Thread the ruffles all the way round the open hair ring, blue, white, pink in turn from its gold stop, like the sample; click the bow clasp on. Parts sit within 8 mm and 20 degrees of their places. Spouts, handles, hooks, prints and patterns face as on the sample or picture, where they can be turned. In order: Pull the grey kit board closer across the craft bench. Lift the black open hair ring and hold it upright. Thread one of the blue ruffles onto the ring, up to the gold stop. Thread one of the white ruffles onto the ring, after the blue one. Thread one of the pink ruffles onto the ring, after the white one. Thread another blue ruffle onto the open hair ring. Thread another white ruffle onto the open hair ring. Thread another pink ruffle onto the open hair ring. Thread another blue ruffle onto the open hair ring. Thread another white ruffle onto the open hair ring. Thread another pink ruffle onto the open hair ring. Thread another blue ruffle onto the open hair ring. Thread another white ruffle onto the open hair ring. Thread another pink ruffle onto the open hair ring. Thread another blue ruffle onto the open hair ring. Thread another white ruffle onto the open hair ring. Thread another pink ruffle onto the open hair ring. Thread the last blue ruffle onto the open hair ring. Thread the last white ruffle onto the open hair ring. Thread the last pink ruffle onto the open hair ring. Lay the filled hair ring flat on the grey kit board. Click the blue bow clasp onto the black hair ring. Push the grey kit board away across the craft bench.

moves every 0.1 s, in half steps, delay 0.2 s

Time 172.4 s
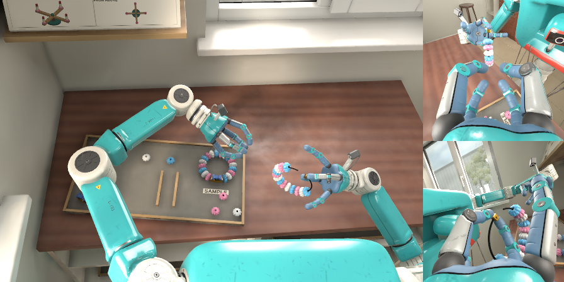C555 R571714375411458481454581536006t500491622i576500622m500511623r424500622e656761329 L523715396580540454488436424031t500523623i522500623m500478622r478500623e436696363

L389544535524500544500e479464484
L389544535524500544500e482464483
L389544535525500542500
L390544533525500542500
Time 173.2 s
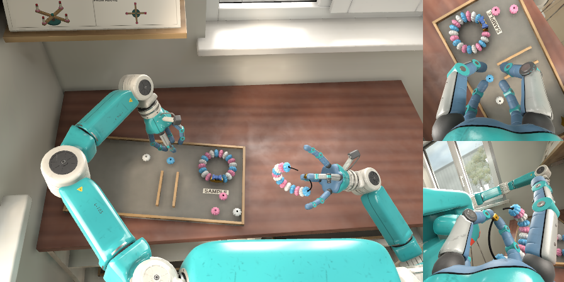C555 R571714375411458481454581536006t500491622i576500622m500511623r424500622e656761328 L474738412535591480519472406033t500523623i523500623m500477623r477500623e427685356

L433566520525500542500e490498489
L457558513522500534500e495498496
L474544508515500525500
L489524504509500515500
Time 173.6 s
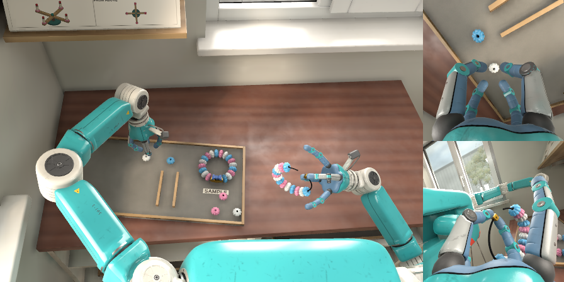C555 R571714375411458481454581536006t500491622i576500622m500511623r424500622e656761329 L458752417506600497524495403033t500523623i523500623m500477623r477500623e424685354

hold
hold
hold
hold
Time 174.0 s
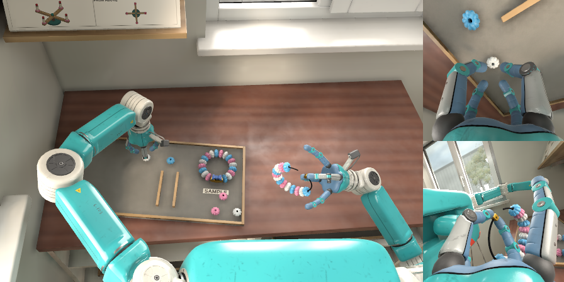C555 R571714375411458481454581536006t500491622i576500622m500511623r424500622e656761329 L456755418499600500524501403033t500523623i523500623m500477623r477500623e425686354

hold
L501510498
L503524497
Rt500505497m500489494 L503534499
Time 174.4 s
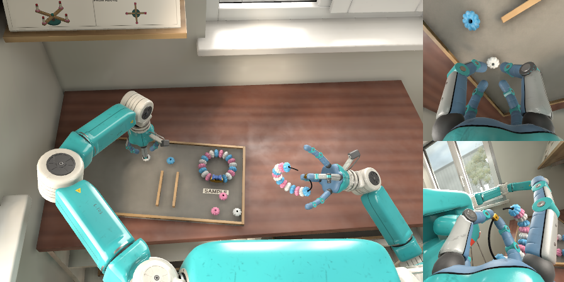C555 R571714375411458481454581536006t500491622i576500622m500511623r424500622e656761329 L456756418499600500524501403033t500523623i523500623m500477623r477500623e425686354

L501534498
L501530498
L501524498t500497500i496500500m500503500r504500500
Rt500507497m500491496 L501514498t500496500m500504500r505500500
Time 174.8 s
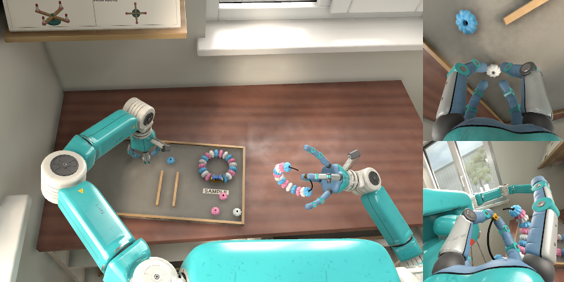C555 R571714375411458481454581536006t500490622i576500622m500510622r424500622e656761329 L457763418499600500524500403033t500523623i523500623m500477623r477500623e425689355

Li495500500m500504500r505500500
L498498499t500496500i495500500m500504500r505500500
Lt500496500m500504500
Lt500499500i497500499m500502499r503500499
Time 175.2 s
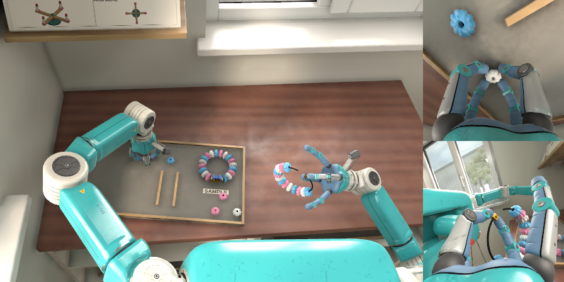C555 R571714375411458481454581536006t500491623i576500622m500510623r424500622e656761329 L457766417499600500524500403025t500520623i519500623m500481623r481500623e425691355

L501496498499500497500t500497498i493500496m500507496r508500496
L501478498496500494500
L503454499492500488500i494500497m500505498
L524426491487500476500
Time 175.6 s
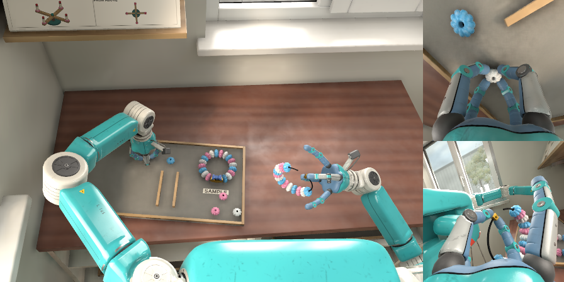C555 R571714375411458481454581536006t500491623i576500622m500510623r424500622e656761329 L457764417501600499524499403021t500517622i517500622m500483622r483500623e425690355

L549410481480500467500r506500498
L576414474478500461500
L595430467478502461500r506500497
L603438464479502464500
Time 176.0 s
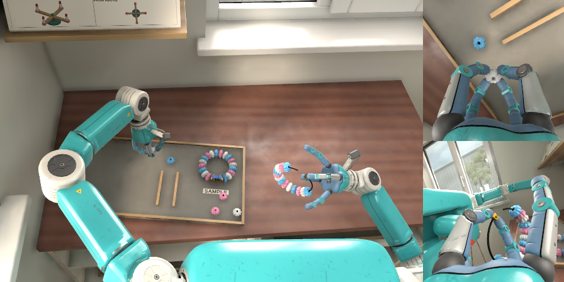C555 R571714375411458481454581536006t500491623i576500622m500510623r424500622e656761329 L464749415520597488523484404021t500517622i517500622m500483622r483500623e425687355

Re501500498 L605440463479500464500e516498514
L605440463479500464500e517498517
L605440463477500463500
L605440463477500463500
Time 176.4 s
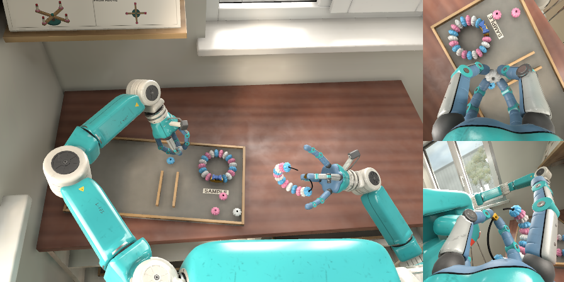C555 R571714375411458481454581536006t500491623i576500622m500510623r424500622e656761329 L490734406548583472514462409021t500517622i517500622m500483622r483500623e429687358

L605440463479500464500
L605440463479500464500
L604440462480500462500e523520517
L604442462480500462500e527520519
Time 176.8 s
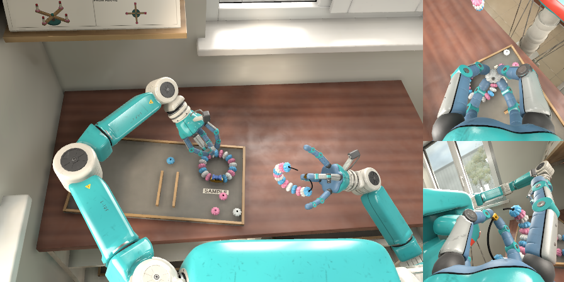C555 R571714375411458481454581536006t500491623i576500622m500510623r424500622e656761329 L514721398568562460501445416021t500517622i517500622m500483622r483500623e434690362

L605442463479500464500e534526522
L605442463477500463500e538534522
L606444461478500461500e543540522
L608460453480500462500e551550524
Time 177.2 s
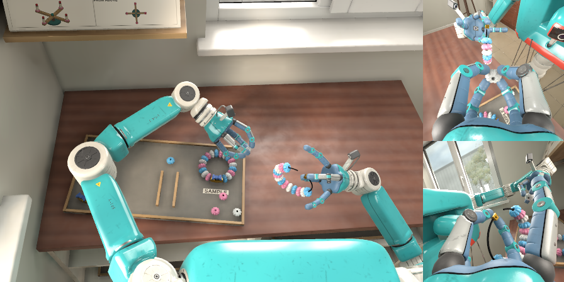C555 R571714375411458481454581536006t500491623i576500622m500510623r424500622e656761329 L537708390581534453484434426021t500517622i517500622m500483622r483500622e441695366

L608478448479500464500e553564518
L593500452481500469500e550570510
L569518459486500474500e543570502
L541532473
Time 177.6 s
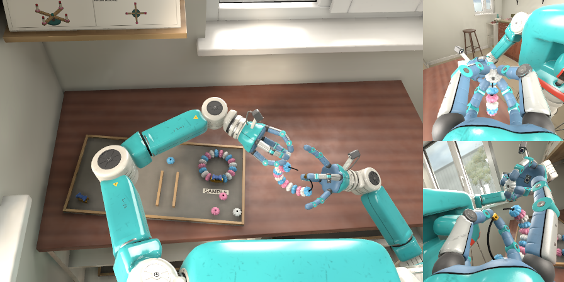C555 R571714375411458481454581536006t500491623i576500622m500510623r424500622e656761329 L559702380586505449467430437021t500517622i517500622m500483622r483500622e452708370

L518534489
L504520495500500500500
hold
L501498498
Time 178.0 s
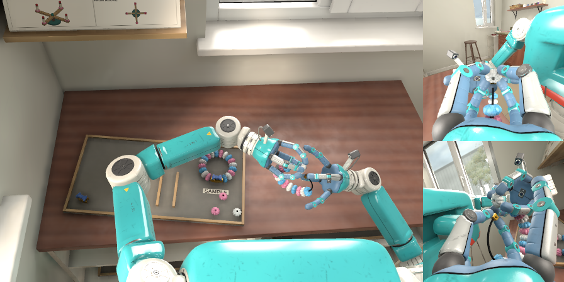C555 R571714375411458481454581536006t500491623i576500622m500510623r424500622e656761329 L565708377586497449462431439021t500517622i517500622m500483622r483500622e456715370

hold
hold
L500506500501502498500
L500514500500504496500
L500514500501502498500
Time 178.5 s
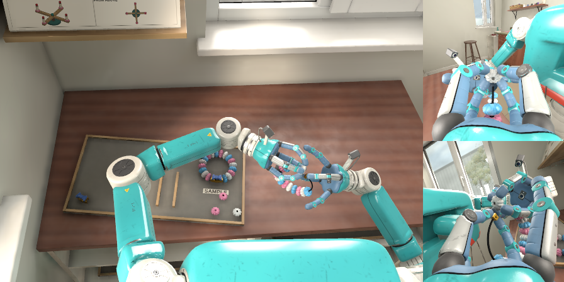C555 R571714375411458481454581536006t500491623i576500622m500510623r424500622e656761329 L565709377586497449461431439021t500517622i517500622m500483622r483500622e456716370

L500510500502500501500
L498504499
L497502501i495501498r506501498
L495498502
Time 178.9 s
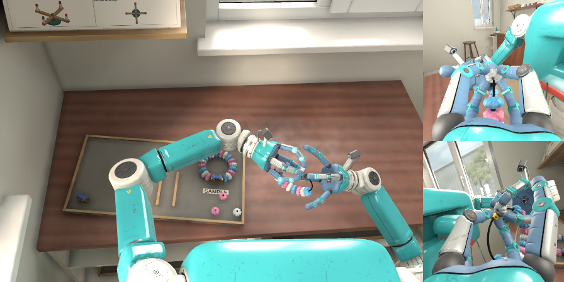C555 R571714375411458481454581536006t500491623i576500622m500510623r424500622e656761329 L565712377585497448460431439021t500517622i517500622m500483622r483500622e457718369

L495498502
L492498503497500497500
L489500504495500491500
L489502506491502485500
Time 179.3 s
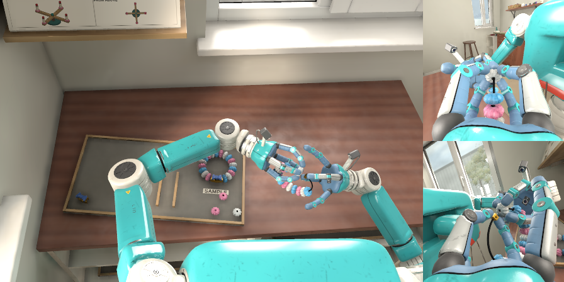C555 R571714375411458481454581536006t500491623i576500622m500510623r424500622e656761329 L564712378585495448460431440021t500517622i517500622m500483622r483500623e456719369

L489502506489502482500
L489502506488500479500
L489504504487500476500
L492504503489500482500
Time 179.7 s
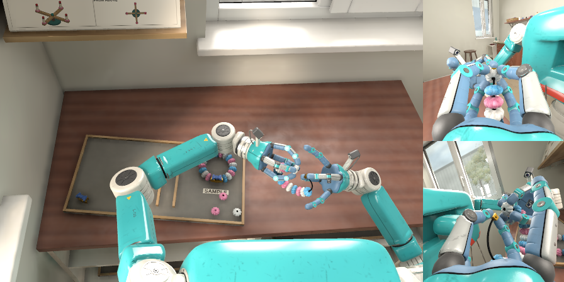C555 R571714375411458481454581536006t500491623i576500622m500510623r424500622e656761329 L561713380584480449450433445021t500517622i517500622m500483622r483500623e457727366

L495502502491502487500
L496500500
L498500499499500497500
Li495501498r506501497
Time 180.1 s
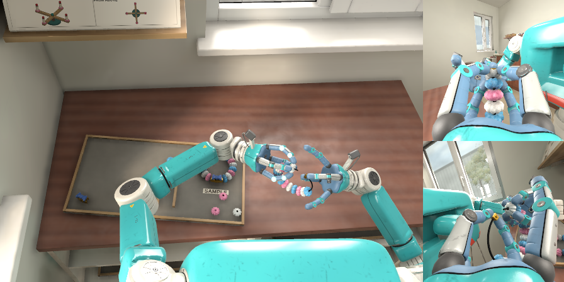C555 R571714375411458481454581536006t500491623i576500622m500510623r424500622e656761329 L560714381580468450443435450021t500517622i517500622m500483622r483500623e460733363

hold
Li496501499m500504499r505501498
Lt500499500i499500500m500501500r502500500
Lt500501500i501500500m500499500r499500500
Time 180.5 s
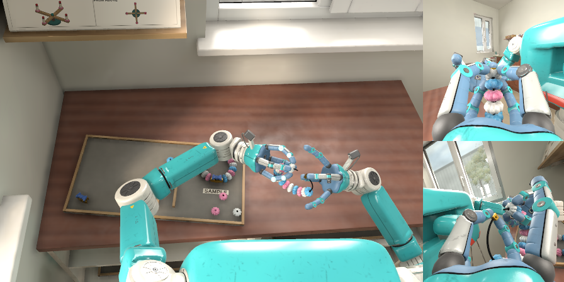C555 R571714375411458481454581536006t500491623i576500622m500510623r424500622e656761329 L559714381581468450443435450021t500517622i517500622m500483622r483500623e460734363

Lt500502500i502500500m500498500r498500500
L498498499t500504500i503500500m500497500r497500500
Lt500504500i504500500m500496500r496500500
L501494498i504500500m500496500r495500500
